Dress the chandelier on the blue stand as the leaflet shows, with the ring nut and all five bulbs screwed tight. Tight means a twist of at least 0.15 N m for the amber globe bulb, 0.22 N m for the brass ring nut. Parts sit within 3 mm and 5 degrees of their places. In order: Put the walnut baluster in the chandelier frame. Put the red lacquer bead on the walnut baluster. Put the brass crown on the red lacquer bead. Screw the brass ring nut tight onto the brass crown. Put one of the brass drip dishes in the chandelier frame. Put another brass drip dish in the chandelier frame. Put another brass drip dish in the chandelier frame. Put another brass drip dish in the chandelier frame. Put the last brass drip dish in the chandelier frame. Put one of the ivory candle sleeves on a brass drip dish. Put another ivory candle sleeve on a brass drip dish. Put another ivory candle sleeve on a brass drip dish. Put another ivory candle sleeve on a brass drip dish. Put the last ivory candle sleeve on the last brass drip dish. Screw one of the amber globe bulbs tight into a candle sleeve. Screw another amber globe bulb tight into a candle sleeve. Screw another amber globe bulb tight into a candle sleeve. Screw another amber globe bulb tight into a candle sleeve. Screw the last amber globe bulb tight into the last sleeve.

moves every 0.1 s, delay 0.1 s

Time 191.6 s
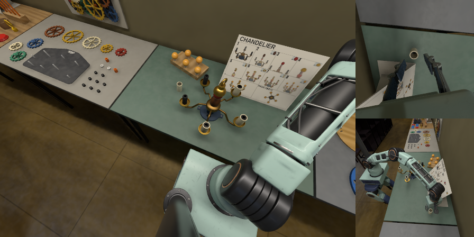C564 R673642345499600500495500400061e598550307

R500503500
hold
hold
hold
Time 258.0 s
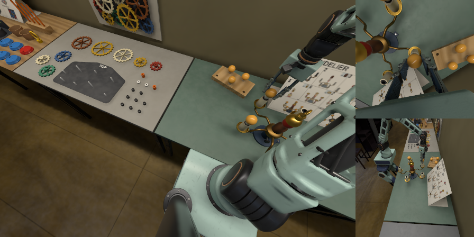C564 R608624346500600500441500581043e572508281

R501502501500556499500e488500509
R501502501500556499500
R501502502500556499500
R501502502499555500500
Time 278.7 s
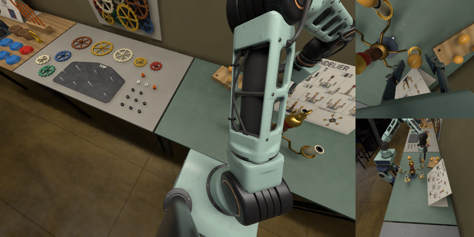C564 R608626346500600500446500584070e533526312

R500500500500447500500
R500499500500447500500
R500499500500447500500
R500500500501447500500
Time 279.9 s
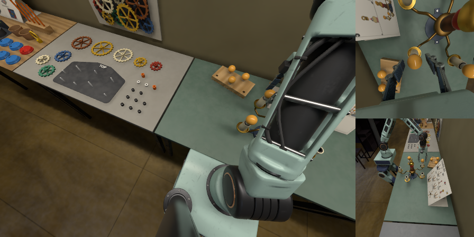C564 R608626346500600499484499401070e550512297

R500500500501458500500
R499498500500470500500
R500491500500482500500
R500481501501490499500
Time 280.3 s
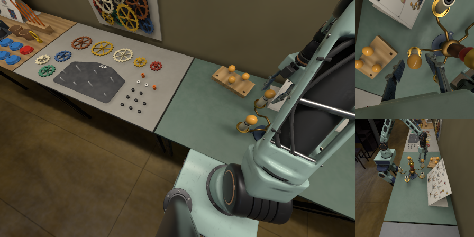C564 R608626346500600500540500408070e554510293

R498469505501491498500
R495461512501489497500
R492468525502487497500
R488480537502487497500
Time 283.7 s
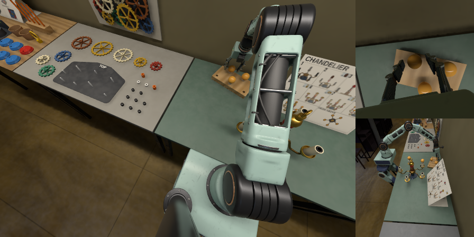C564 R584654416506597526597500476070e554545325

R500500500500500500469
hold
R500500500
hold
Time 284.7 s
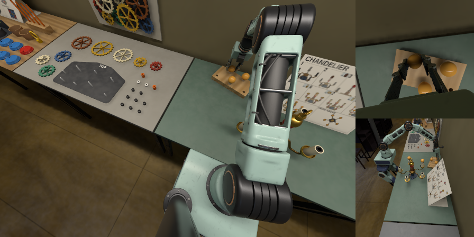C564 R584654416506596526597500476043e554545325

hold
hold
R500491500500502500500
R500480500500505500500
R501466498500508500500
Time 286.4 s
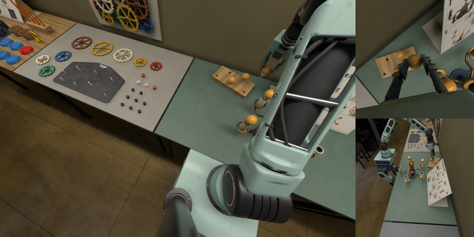C564 R612621378518596520571501429042e552516302

R530494458499512500500
R531494458499513500500
R531494457499513500500
R531493457500512500500
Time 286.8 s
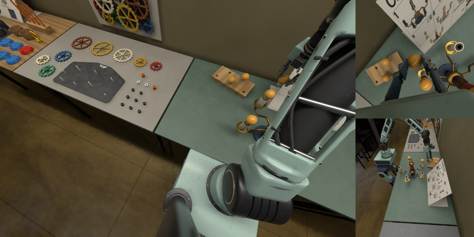C564 R624619362521597516558501418042e555512295

R530493457500512500500
R530494457499512500500
R529495459499512500500e506498494
R527495463499511500500e505499495
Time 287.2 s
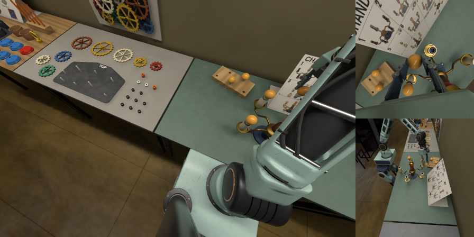C564 R640616341523597511540501408042e559509289

R522495469500509500500e506499495
R517496477500507499500
R511498486500504499500
R505499493499502500500
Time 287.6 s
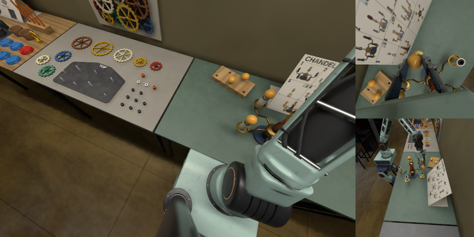C564 R649614329525597508528501404042e561508287

hold
hold
hold
hold
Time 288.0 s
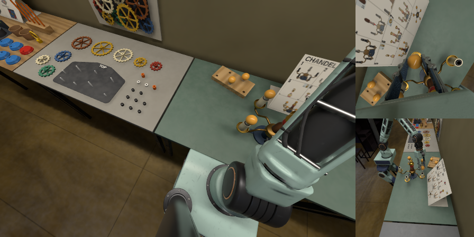C564 R650614328525597507527500404042e562508287

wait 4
R500507500
R500514500
R500515501
R500513501
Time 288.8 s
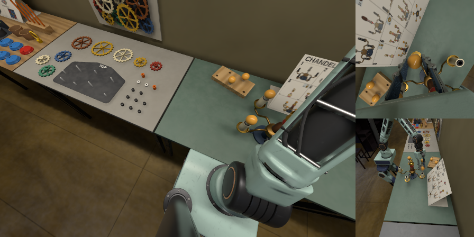C564 R650617328525597507527500404042e563509288

R500511500
R500511500
R500509499
R500508500
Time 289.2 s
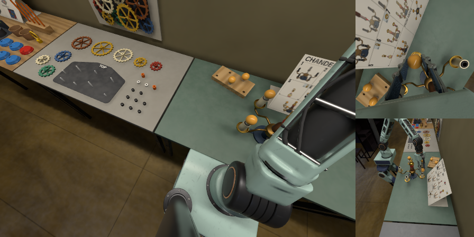C564 R650621328525597507527500404042e564511290

R500505500
hold
R500502500500500500500
hold
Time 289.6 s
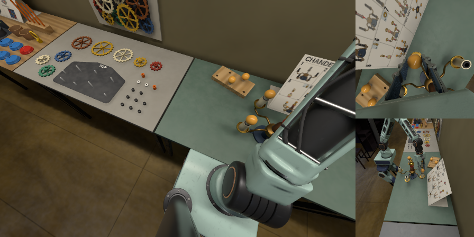C564 R650624328525597507527500404042e565511291

R500502500500500500514
hold
hold
hold
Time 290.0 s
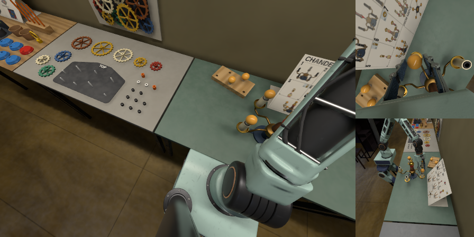C564 R650624328525597507527500404057e564511291

hold
R501499500499500503500
R501499501498500507500
R501500501498500509500
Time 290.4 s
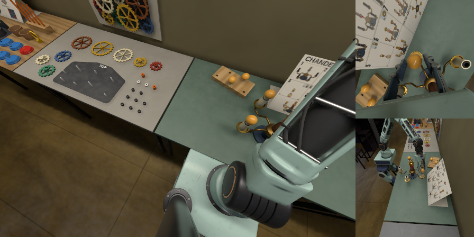C564 R650624328522597506527500404057e565512291

R501500501498500509500
R501499500498500508500
R500499500498500508500
R500500500498500508500
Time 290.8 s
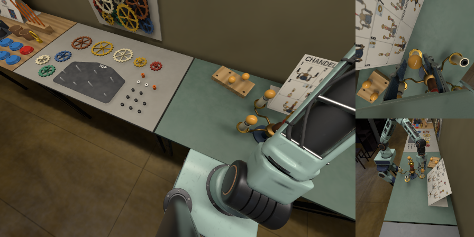C564 R650624329509600503527500404057e571515293

R501500500498496508500
R500500500499479505500
R500500500500460502500
R500499500500451500500
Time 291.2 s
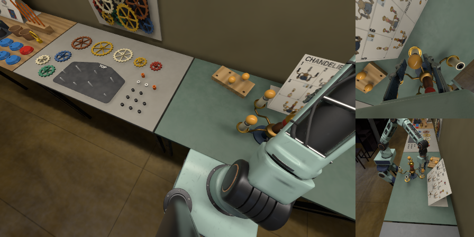C564 R650624328500600500548500412057e577519294

R500500500500451499500
R500500500500450499500
R500499500500450500500
R500500500500451500500
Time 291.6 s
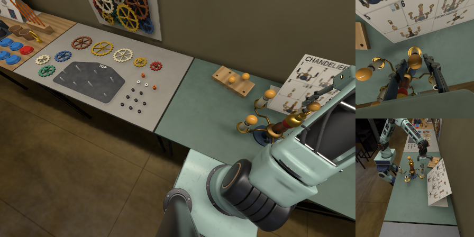C564 R650624329501600500595499469057e580517289

R500500500500450500500e505499492
R500500500500450500500
R500500500500450500500
R500500500501450500500
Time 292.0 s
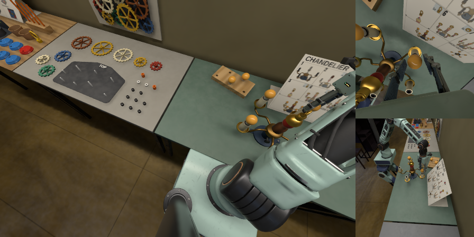C564 R650623329501600500594500534057e583516285

R500500500501450500500
R500500500500450500500
R500500500500450500500
R500500500500449500500
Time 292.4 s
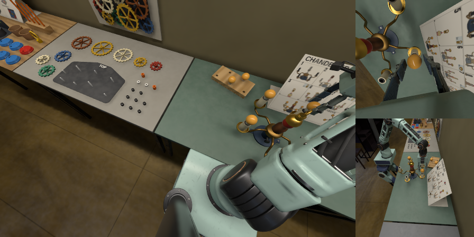C564 R650623329500600500545500589057e586516281

R500500500500450500500
R500500500500450500500
R500500500500454500500
R500500500500471500500
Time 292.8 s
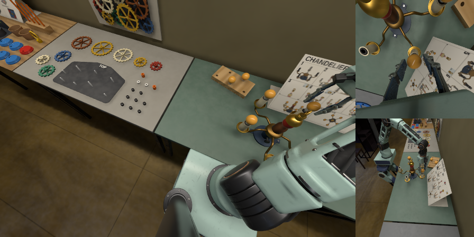C564 R650623329500600500462500593057e590516276

hold
hold
hold
hold
R500500499
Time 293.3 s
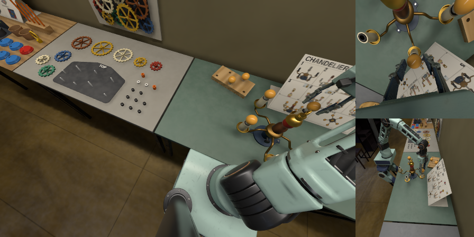C564 R650623329500600500447500585057e591516275

R500500499500500500482
hold
hold
hold
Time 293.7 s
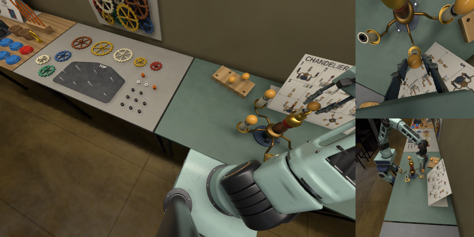C564 R650623328500600500447500585044e591516275

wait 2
R500501500500500500494
hold
R500502500
hold
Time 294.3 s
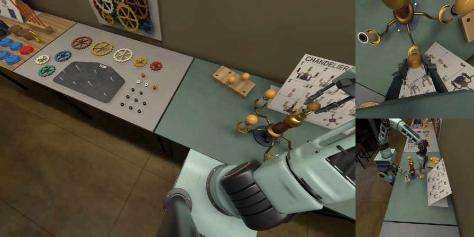C564 R650623328500600500447500585043e591516275

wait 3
R500503500500523500500
R500503500500546500500
R500503500500554500500
R500503500500555500500
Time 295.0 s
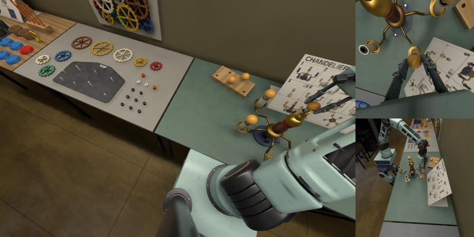C564 R650623328500600500468500595043e590516277

R500503500500555500500
R500503500500556500500
R500503500500556500500
R500503500500556500500
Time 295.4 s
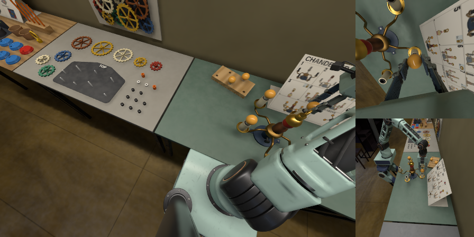C564 R650624328500600500547500588043e587516281

R500503500500555500500
R500503500500556500500
R500503500500556500500
R500503500500555501500
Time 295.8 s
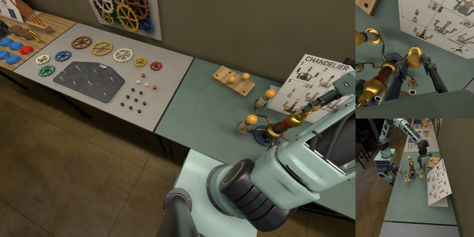C564 R650624328501600501599499515043e583516285

R501503500500555501500e492504515
R501503500500556501500
R501503500500555501500
R501503500500555501500
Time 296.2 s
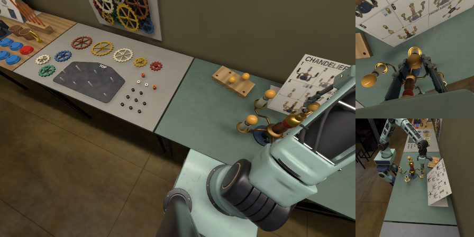C564 R650624328501600500578500438043e580517290

R501503500500556501500
R501503500500556500500
R501503500500556500500
R501503500500556500500
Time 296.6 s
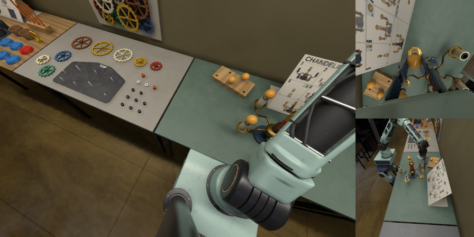C564 R650624328500600500508500400043e577519296

R501503500500556500500
R501503500500555500500e491510516
R501503500500556500500
R501502500500556500500
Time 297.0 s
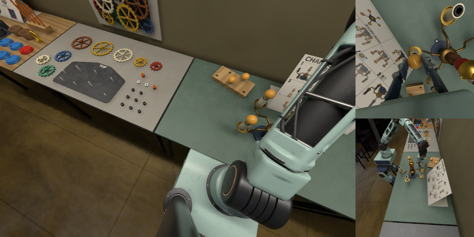C564 R650624328500600501432500427043e573522301

R501502500499555500500
R501502500499556500500
R501502500500556500500
R501502500500555500500e494514516
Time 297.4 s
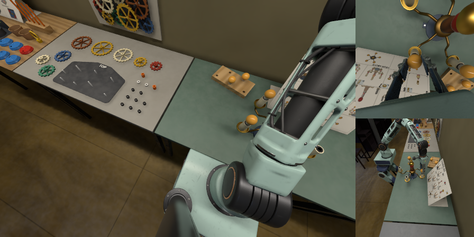C564 R650624328500600500400500501043e570526307

R501502500500556501500
R501502500500555501500
R502502500500554501500
R502502500500551501500
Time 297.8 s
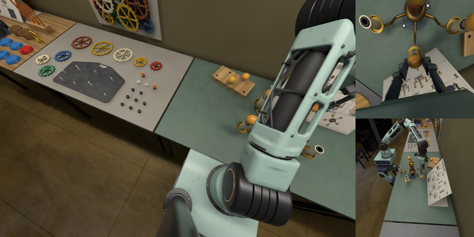C564 R650624328501600500433500574043e566531313

R502502500500532500500
R502502500500512500500
hold
hold
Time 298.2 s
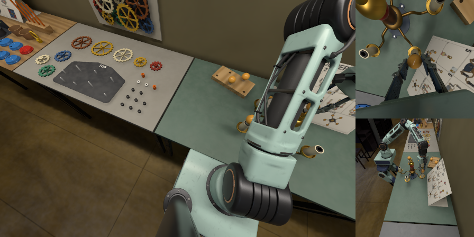C564 R650624328500600500475500597043e566535316

R502502500500500499513
hold
hold
hold
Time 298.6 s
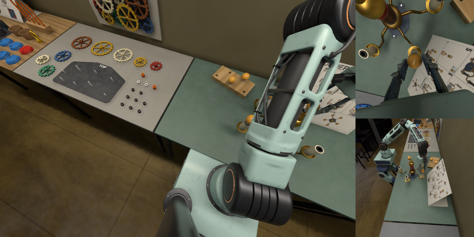C564 R650625328501600500476500597053e565535316

hold
hold
R499500500500477500500e502496497
R499500500500454500500
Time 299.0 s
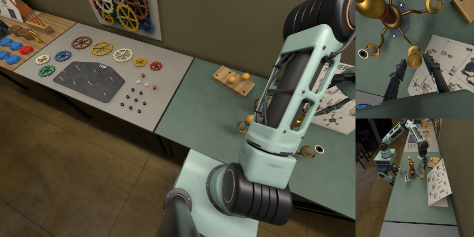C564 R650625328501600500471500596056e565535316

R500500500500446500500
R500500500500444500500
R500500500500444500500
R500500500500444500500e506489488
